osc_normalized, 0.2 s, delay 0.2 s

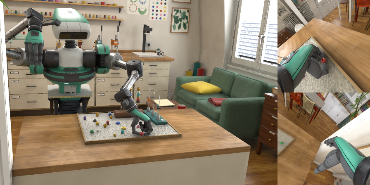R 575 -176 357, 0 0 -100, 100 0 0, 96, tips 15 -12 123, 21 106 124, 4 106 125, -13 107 122, -28 104 102. L 693 290 9, 17 -5 -98, -28 -96 0, 8, tips 17 -29 106, 18 -61 108, 6 -43 74, -10 -40 66, -21 -39 59. Base. Camera 1923 -144 563, -92 30 -25, 30 95 5

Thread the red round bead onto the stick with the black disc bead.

[0.000, 0.000, 0.000, 0.000, 0.000, 0.000, -1.00, 0.000, 0.000, 0.000, 0.000, 0.000, 0.000, 0.000, 0.000, 0.000, 0.000, 0.000, 0.000, 0.000, 0.000, 0.000, -0.001, 0.002, 0.025, 0.000, 0.000, 0.000, 0.94, 0.000, 0.000, 0.000, 0.007, 0.008, 0.004, 0.000, 0.000, -0.011, 0.000, -0.002, -0.011, 0.002, -0.003, -0.007, 0.000, 0.000, 0.000]
